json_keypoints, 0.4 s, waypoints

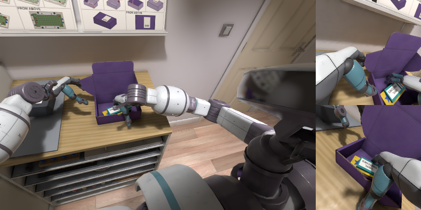R 635 178 902, -9 3 -100, 98 20 -9, 119, tips 21 -27 144, 30 143 146, 5 143 145. L 727 349 1007, -2 -71 -71, -100 4 -1, 90, tips 21 -3 153, 30 -113 155, 6 -113 154. Base. Camera 80 272 1630, 59 -32 -74, -33 -93 14
{"right": {"points": [646.7, 174.4, 1021.2, 567.4, 164.0, 907.9, 703.2, 191.2, 895.7], "thumb": [21.2, -27.0, 144.5], "index": [30.2, 142.7, 145.6], "middle": [4.9, 142.5, 145.2]}, "left": {"points": [729.9, 433.2, 1092.3, 672.1, 350.6, 1007.0, 782.3, 346.4, 1007.7], "thumb": [21.4, -2.5, 152.9], "index": [29.7, -113.3, 155.0], "middle": [6.1, -113.1, 154.4]}, "base": [0.0, 0.0, 0.000]}

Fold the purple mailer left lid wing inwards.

{"right": {"points": [648.5, 172.9, 1006.4, 566.9, 162.9, 894.7, 702.4, 190.0, 879.7], "thumb": [21.1, -27.1, 144.4], "index": [30.1, 142.4, 145.6], "middle": [5.4, 143.5, 146.5]}, "left": {"points": [692.2, 433.1, 1089.9, 634.5, 349.6, 1005.2, 745.2, 346.4, 1005.3], "thumb": [21.6, -2.4, 152.9], "index": [29.7, -113.8, 154.9], "middle": [6.1, -113.3, 154.4]}, "base": [-0.1, -0.2, 0.000]}
